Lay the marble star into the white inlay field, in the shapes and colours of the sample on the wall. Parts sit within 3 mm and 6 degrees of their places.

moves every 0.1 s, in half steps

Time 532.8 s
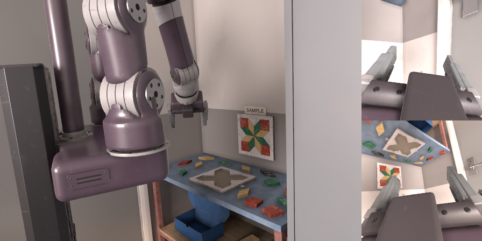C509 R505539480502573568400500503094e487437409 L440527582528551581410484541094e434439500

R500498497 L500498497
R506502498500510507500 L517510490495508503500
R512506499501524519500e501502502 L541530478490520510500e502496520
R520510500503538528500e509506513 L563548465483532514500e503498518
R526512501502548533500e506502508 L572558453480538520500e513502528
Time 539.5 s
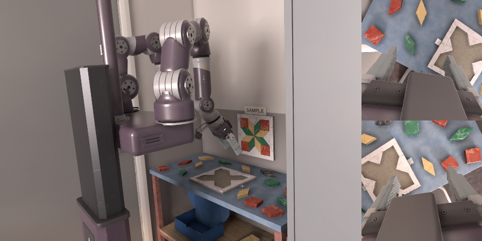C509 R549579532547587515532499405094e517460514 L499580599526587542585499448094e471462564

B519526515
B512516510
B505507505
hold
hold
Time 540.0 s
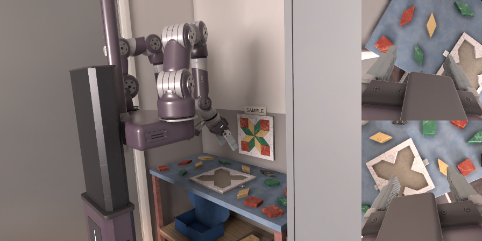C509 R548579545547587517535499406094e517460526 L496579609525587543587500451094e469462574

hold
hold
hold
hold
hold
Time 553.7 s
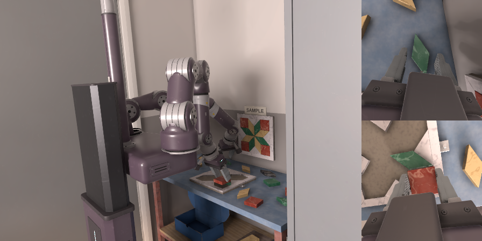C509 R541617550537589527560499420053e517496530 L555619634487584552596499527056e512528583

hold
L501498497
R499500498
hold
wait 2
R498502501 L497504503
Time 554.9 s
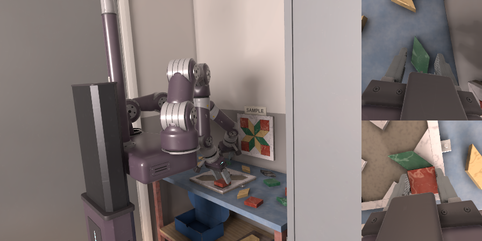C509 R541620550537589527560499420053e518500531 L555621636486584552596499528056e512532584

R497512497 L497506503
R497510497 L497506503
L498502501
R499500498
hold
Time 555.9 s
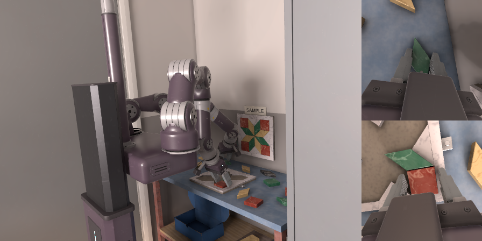C509 R541623550536589527560499420063e518502532 L555623637486584552596499528037e512533584

R499494498 L497494499500500500490
R499474498 L497474499500500500490
R500456496500498500509 L499454496
R509458478502496499500 L492448473500508500500
R519474454500494500500 L483452449500514500500
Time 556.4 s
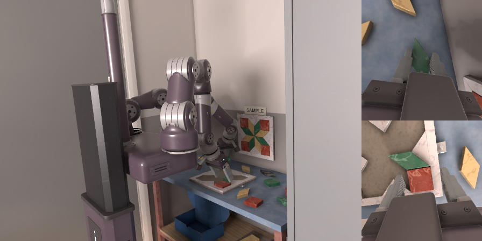C509 R542616547536589528562500422072e519496528 L554615634489584553597498524037e512524583

R532486431500494500500 L476464424500518500500
R542492416500494500500 L470476407499518503500
R546496411500494500500 L467488399499520503500
R546498411499492498500 L467494399498520501500
R543498409499492498500 L467498399498518501500
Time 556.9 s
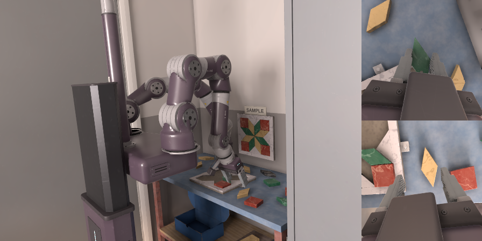C509 R553615526533589531567501426072e534494512 L547611610498584554600498506037e510506571

R543500409497494499500 L466500402498518501500
R539502415497494499500 L468502407500520500500
R535506427497494499500 L472506419500520500500
R527520445500494500500 L480520439499516503500
R517532466500496500500 L485532461499512503500
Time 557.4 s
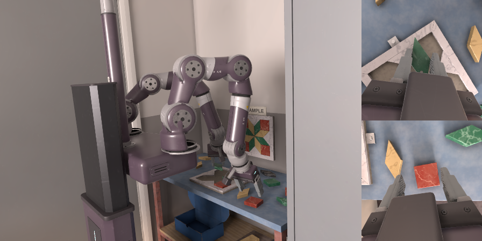C509 R562618507531589533572501431072e547496491 L541614589506584554599499490037e508502557

R507524485 L493524481498508501500
R500508496
L496498501
hold
hold
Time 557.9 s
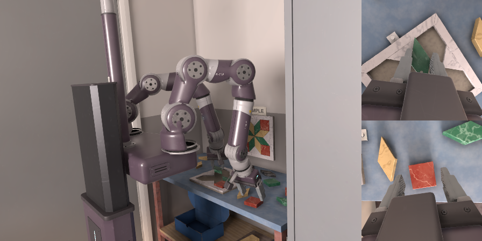C509 R562620506531589533572501431072e550499488 L540616588508585553599499487037e509504555

R500498500
R501502502 L498500501
R501508504 L498504501502500499500
R502510506497500499500 L497508499
R502510506 L497512499
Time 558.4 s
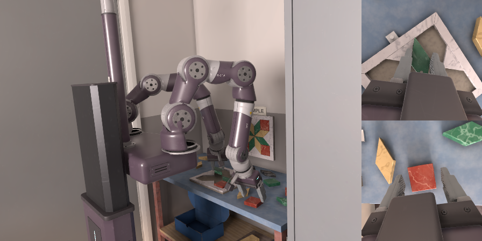C509 R563622507531589532572500431072e550501489 L540617588508584554599499487037e509505555

R500510506500500500500 L498512501
R502510506 L496512501
R501508504 L496512500
R501506502 L496512500
R499504503 L498508501
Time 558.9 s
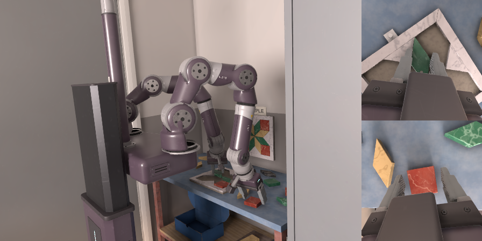C509 R564625508531589532572500431072e551504491 L540621588508584554599499487037e510508555

L498502501
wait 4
R496496501 L496498501
hold
hold
hold
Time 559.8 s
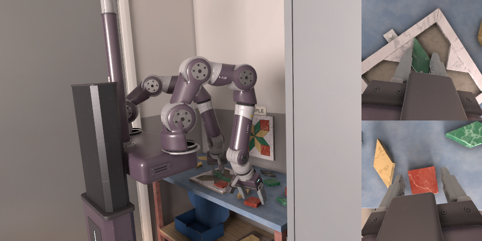C509 R564625508531589532572500431072e551504491 L540621588508584554599499487037e510509555

R497498499500500500460 L498498501500500500510
R497498499500500500460 L498498501500500500508
R498498501500500500460
R498498501500500500490
R498486501499500498490 L496486500
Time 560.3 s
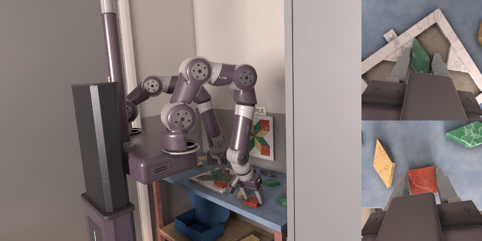C509 R564625508531590532572500431053e551504491 L540621588508584554599499487045e510509555

R496464500499500498490 L497464499
R497450510500502500500 L486458507500496500527
R498450529 L465472519499490498500
R500460551500504500500 L440486533497484499500
R500470568500504500500 L420492544496482501500e473480538
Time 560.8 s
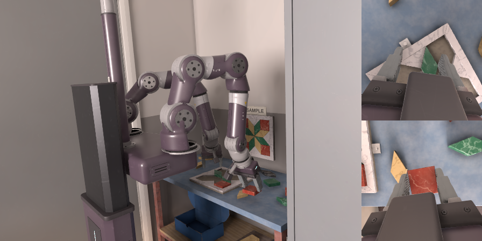C509 R564615513532590531571500429053e545493496 L534614591505584553600498494072e507501558

R500480577502504499500 L410492550496482501500e467480542
R501488578502504499500 L405492550498482501500
R501492577502504499500 L407492547498482501500
R501494577502504499500 L407494549498482501500
R501496577500504500500 L407496549498480501500
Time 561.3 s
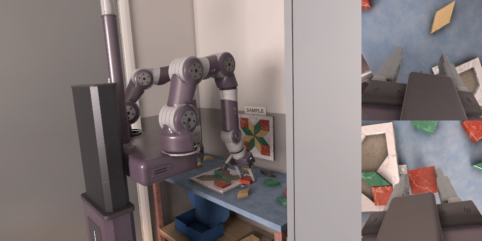C509 R565612536533589530567500426053e537492510 L508613606496586550599498511072e497496570

R501496577500504500500 L407498549498482501500
R501496577502504499500 L407500549498482501500
R501496577502504499500 L407502549498482501500
R500500575500504500500 L409502548498482501500
R502500574500504500500 L409502548498482501500
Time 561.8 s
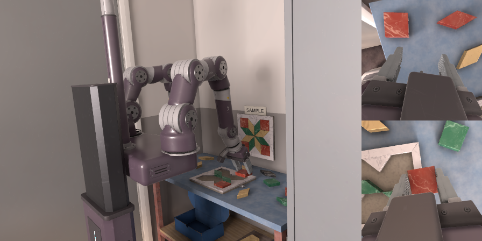C509 R566612556535590528564499423053e533494522 L484614619488588547596499527072e485495584

R503502571502504499500 L414504544500482500500
R501502566502504499500 L422506542500482500500e448508543
R500514553500504500500 L435514532500482500500e458514537
R501534536500504500500 L453524524500484500500
R502538518 L473524512500490500500
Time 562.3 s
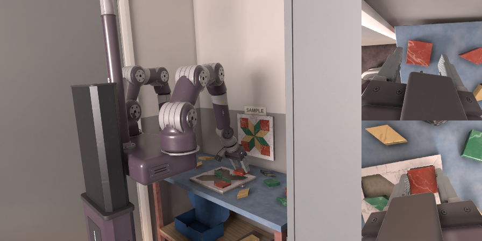C509 R567618570536590526561499421053e532500533 L467618629482588543591499541072e473498595

R502520506 L491512503500496500500
R499502498
hold
hold
hold
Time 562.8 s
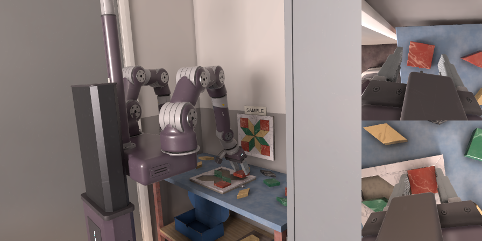C509 R567619571536589527561499421053e532503534 L466619629481588543591499542072e472499596

hold
R502498495 L501498497
L501498497
hold
R499498498
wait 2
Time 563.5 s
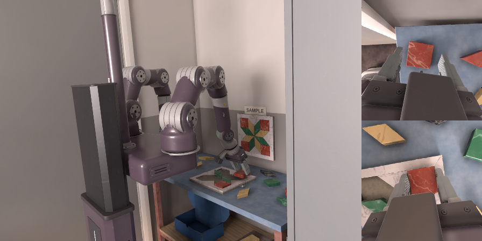C509 R567620570536589527561499421053e532503534 L467619629481588543591499542072e473499596

R499502496 L496506501500498500500
R497506497 L493514505
R497510499 L494516507500498500500
R499510498 L494514507
R501510497 L495512504
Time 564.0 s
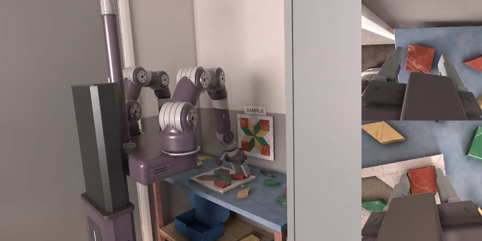C509 R567621570536590527561499421053e533505535 L466622630481588543590499543072e472503599

R501508497502502499500 L497508503
R500504496 L498504501
R501500497500500500500
hold
hold
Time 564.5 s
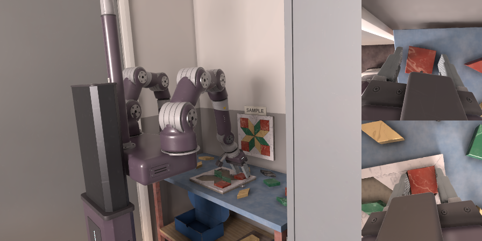C509 R567623570536589527561499420053e533506535 L465624631481588543590499543072e472504599

R499500498500500500510 L501498497500500500460
R499500498500500500508 L499498498500500500460
L499498498500500500460
L499498498500500500490
R499494498 L499494498500500500490
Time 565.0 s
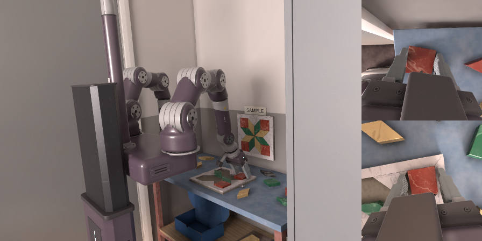C509 R567623570536589527561499420061e533506535 L465624631481588543590499543053e472504599

R499474498 L499474498500500500490
R500456496500502500511 L503454497500502500500
R510460481500512500500 L516448486500516500500
R523474470502522499500 L529454470500530500500
R533488458501528497500 L546464457500536500500
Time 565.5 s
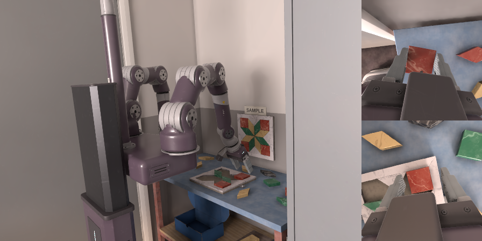C509 R569616568538589524554500416072e533499533 L469614628486588544594499533053e471495594

R541492451501528497500 L555474448500538500500
R545494447499528498500 L560484444500538500500
R544494445499528498500 L560490444500538500500
R542496446501530497500 L560494442500538500500
R542496446501530497500 L560496442499540498500
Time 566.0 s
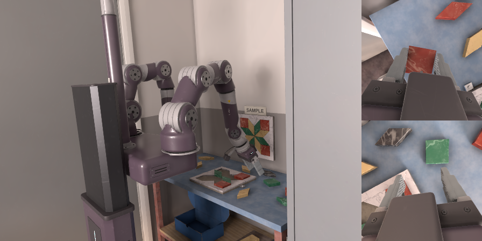C509 R581614555545588514531500405072e539498528 L484610614500588547600500499053e477491581

R542496446499528498500 L561496441499540498500
R542498446499528498500 L561498441499538498500
R542498446499528498500 L561500441500538500500e516502458
R542498446499528498500 L561500441498540501500e512504457
R541498449500528496500 L561500441497540499500
